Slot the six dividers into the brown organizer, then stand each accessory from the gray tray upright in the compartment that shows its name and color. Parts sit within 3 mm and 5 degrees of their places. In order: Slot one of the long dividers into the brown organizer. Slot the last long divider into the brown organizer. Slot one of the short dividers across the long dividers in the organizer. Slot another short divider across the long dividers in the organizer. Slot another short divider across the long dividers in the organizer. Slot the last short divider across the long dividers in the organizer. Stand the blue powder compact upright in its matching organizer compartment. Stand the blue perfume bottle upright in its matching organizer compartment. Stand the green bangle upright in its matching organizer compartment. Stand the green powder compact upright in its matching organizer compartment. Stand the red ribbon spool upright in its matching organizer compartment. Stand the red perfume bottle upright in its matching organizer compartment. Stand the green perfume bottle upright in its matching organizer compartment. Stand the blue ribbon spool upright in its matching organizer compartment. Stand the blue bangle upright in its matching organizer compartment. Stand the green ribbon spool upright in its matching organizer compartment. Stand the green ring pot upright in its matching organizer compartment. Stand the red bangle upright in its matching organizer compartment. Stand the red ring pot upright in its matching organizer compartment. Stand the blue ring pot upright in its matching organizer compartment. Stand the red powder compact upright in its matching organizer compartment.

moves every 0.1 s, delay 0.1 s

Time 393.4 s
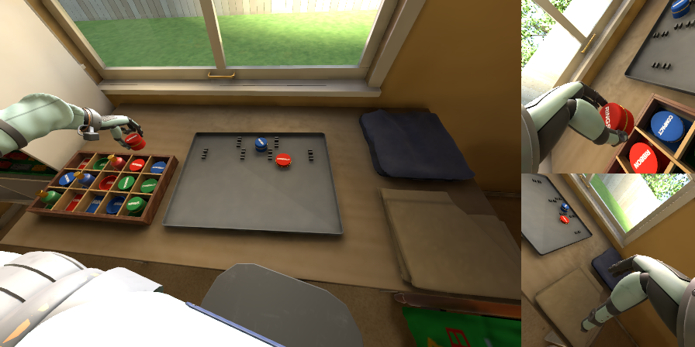C556 R601555253500600499492501600081t513490603i518589604m503590605e597519158 L381606355501600500469500405030t513492604i512436605m505462553e367545263

L458499504500482501500
L457499503500481501500
L456499501500481501500
L456499500500482501500
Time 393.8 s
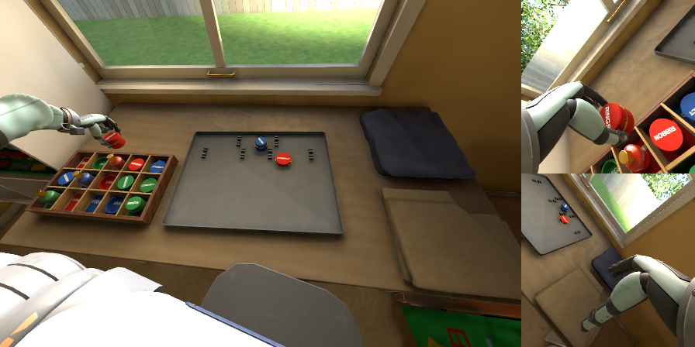C556 R601555253500600499492500600081t513490603i518589604m503590605e597519158 L362605357501600500496500400030t513492604i512436605m505462553e367544263

L456499500500482501500e503494507
L454500498500481501500
L452500497501481501500
L451503496500482501500
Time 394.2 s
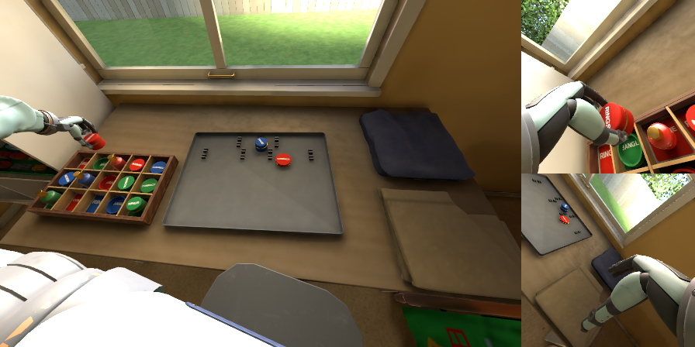C556 R601555253500600499492501600081t513490603i518589604m503590605e597519158 L345606357501600500520500402030t513492604i512436605m505462553e368543266

L449506495500482501500
L451511493500483501500
L456517492500486501500
L467522494500490501500
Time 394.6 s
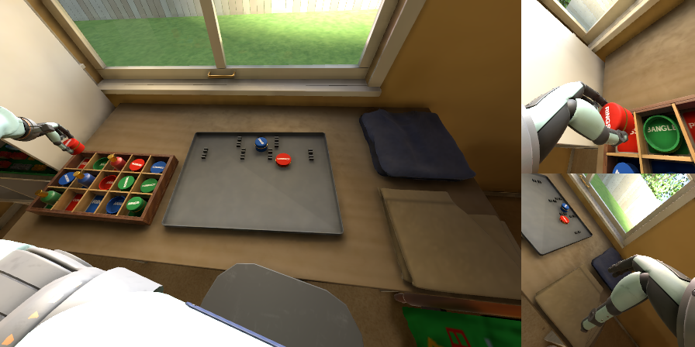C556 R601555253500600499492501600081t513490603i518589604m503590605e597519158 L321611354501600500546500411030t513492604i512436605m505462553e370554273

L481525496500494501500
L493519498
L499508499
hold
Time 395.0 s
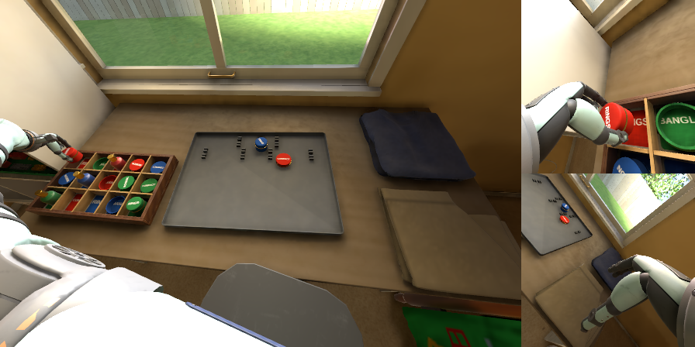C556 R601555253500600499492501600081t513490603i518589604m503590605e597519158 L316619353501600501550500414030t513492604i512436605m505462553e372562277

hold
hold
L500503500
L500507501
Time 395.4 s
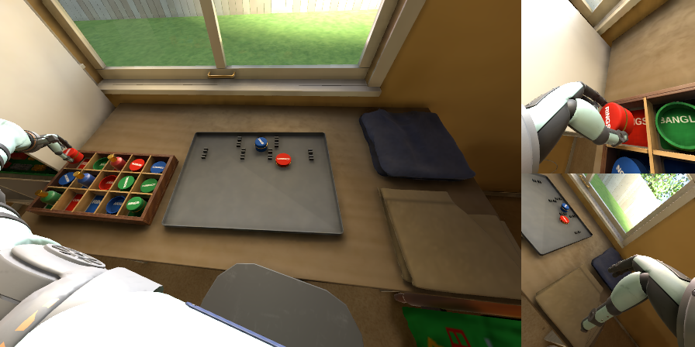C556 R601555253500600499492500600081t513490603i518589604m503590605e597519158 L316619353500600500550500414030t513492604i512436605m505462553e372562277

L501510501
L501512499
L501513498
L501513499
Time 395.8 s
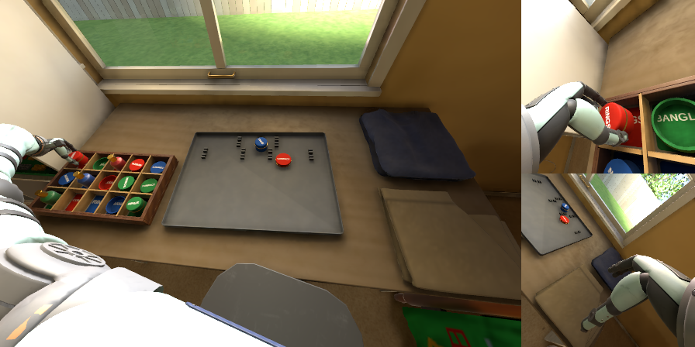C556 R601555253500600499492501600081t513490603i518589604m503590605e597519158 L316626354500600500550500413030t513492604i512436605m505462553e375567280

L500509499
L501506499
L501502499
L501500499t499491500i501509499
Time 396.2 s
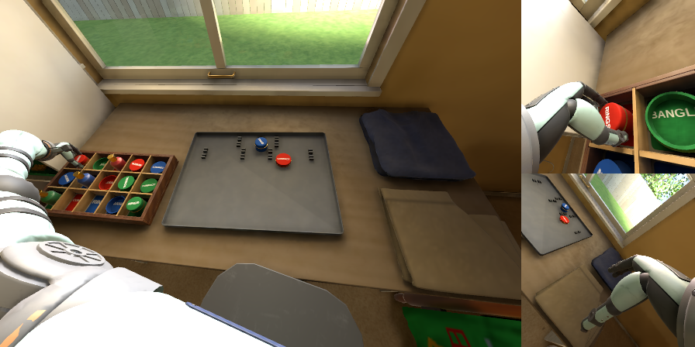C556 R601555253500600499492501600081t513490603i518589604m503590605e597519158 L316630354500600500550500413030t513492604i512436605m505462553e376570282

Lt500497500i501503500
Lt500501500i500499500
L500498499t501501500i500499500
Lt501502500i500498500
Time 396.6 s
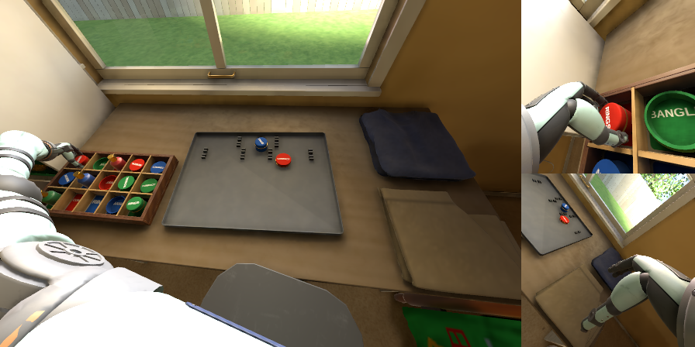C556 R601555253500600499492501600081t513490603i518589604m503590605e597519158 L316630354500600500550500413033t512494604i512434605m505462553e377570283

Lt500502500i500498500
Lt500505500i500493500m500500501
Lt500503500i500493500m500501504
Lt501500500m500500505
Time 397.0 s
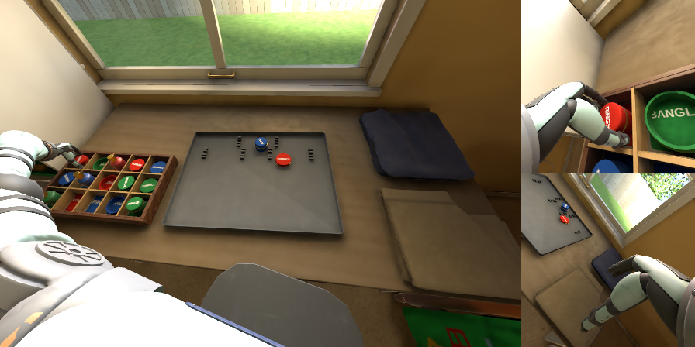C556 R601555253500600499492501600081t513490603i518589604m503590605e597519158 L316630354500600500550500414039t512498605i512429605m505463555e377570283

Lt500498500m500500505
Lm500500505
Lt500498500m500501504
Li501499500
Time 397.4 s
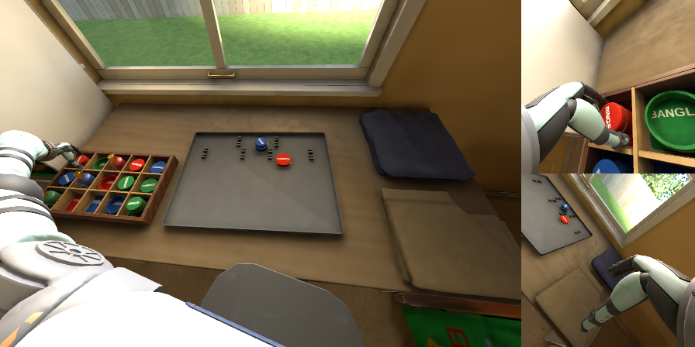C556 R601555253500600499492501600081t513490603i518589604m503590605e597519158 L316630354500600500550500414038t513496605i512427605m505463561e377570284

hold
Li501498500
L501495499
L501484499
L502471499t500502500i500498500
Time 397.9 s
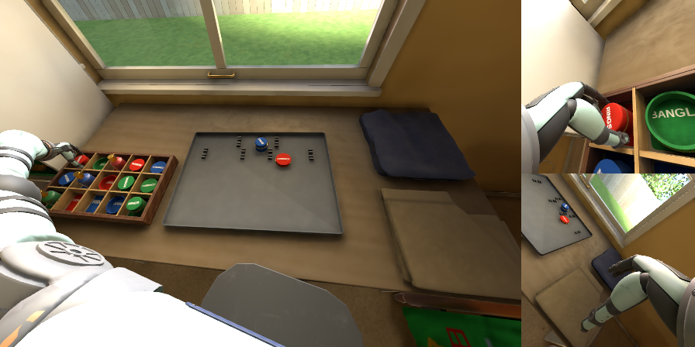C556 R601555253500600499492501600081t513490603i518589604m503590605e597519158 L316628354500600500550500414038t513495605i513426605m505464562e375568281

L512462500501504500500
L525460501501508500500t500501500
Re500499500 L540469502500512500500e488456477
L551481503500515499500
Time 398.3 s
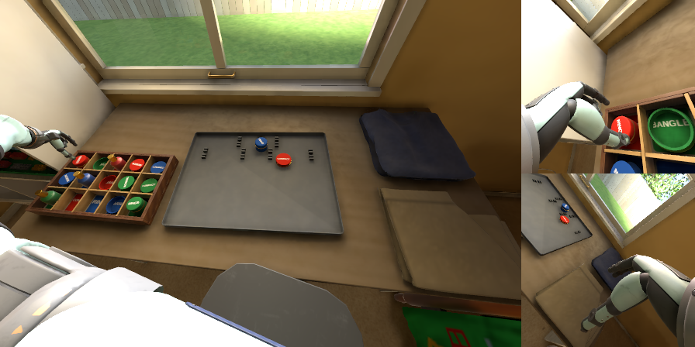C556 R601555253500600499492501600081t513490603i518589604m503590605e597519158 L323614355499600501543501410040t513496605i513424605m505464562e370558273

L556489503499517499500
L556493504500518499500
L555495504500518499500
L555496504500519499500
